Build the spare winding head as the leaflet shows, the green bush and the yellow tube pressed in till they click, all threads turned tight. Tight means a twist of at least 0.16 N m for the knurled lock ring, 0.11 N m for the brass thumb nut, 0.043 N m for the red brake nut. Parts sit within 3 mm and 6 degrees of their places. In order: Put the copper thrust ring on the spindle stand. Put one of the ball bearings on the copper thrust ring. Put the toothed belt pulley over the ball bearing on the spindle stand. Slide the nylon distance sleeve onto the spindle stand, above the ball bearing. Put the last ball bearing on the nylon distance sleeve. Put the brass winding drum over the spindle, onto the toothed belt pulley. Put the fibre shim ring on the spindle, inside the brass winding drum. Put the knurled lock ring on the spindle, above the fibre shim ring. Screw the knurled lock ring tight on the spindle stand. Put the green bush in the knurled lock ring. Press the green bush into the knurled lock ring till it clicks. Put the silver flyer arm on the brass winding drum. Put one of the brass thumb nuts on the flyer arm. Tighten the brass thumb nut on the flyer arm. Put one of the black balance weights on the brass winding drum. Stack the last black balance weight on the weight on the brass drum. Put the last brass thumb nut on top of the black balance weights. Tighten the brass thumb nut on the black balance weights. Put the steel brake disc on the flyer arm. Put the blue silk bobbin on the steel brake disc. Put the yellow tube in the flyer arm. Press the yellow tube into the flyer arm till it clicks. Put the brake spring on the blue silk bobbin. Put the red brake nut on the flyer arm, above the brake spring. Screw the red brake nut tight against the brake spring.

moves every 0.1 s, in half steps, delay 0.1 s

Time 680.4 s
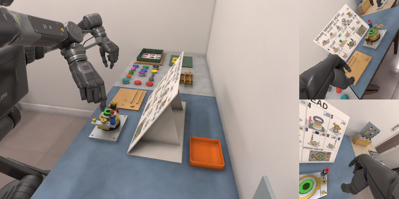C530 R456587394500600500571500430040t515509624i515584625m506543574r490540566l478539560e410520341 L451594496500600501419500558007t515469624i515437625m507457574r490460566l479461559e382577561

R479484475500472500500
R485490483500480500500
R490494490500488500500
hold
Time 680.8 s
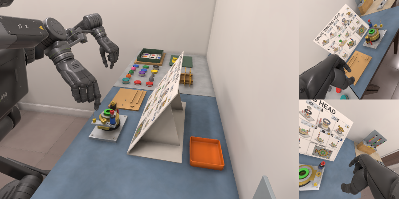C530 R452584389500600500585500447040t515509624i515584625m506543574r490540566l478539560e403522329 L451594496500600501419500558007t515469624i515437625m507457574r490460566l479461559e382577561

hold
hold
hold
hold
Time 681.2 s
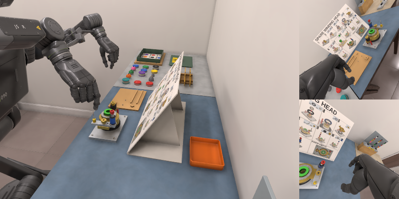C530 R452584389500600500586500449040t515509624i515584625m506543574r490540566l478539560e403522328 L451594496500600501419500558007t515469624i515437625m507457574r490460566l479461559e382577561

hold
hold
hold
hold
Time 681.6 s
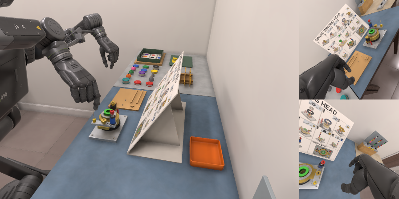C530 R452584389500600500586500449040t515509624i515584625m506543574r490540566l478539560e403522328 L451594496500600501419500558007t515469624i515437625m507457574r490460566l479461559e382577561

hold
hold
hold
hold
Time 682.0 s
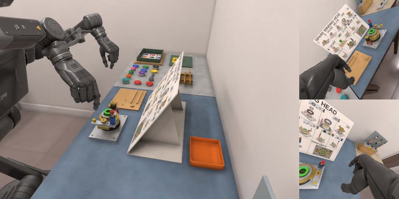C530 R452584389500600500586500449040t515509624i515584625m506543574r490540566l478539560e403522328 L451594496500600501419500558007t515469624i515437625m507457574r490460566l479461559e382577561

done
